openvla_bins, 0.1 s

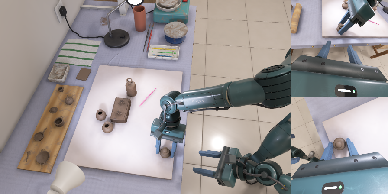R 71 196 873, -6 86 50, -95 -20 22, 42. L 182 215 811, -76 3 65, 42 -74 53, 54. Camera 854, -6 -59 -80

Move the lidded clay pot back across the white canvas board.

128 128 128 128 128 128 84 128 128 128 128 128 128 125
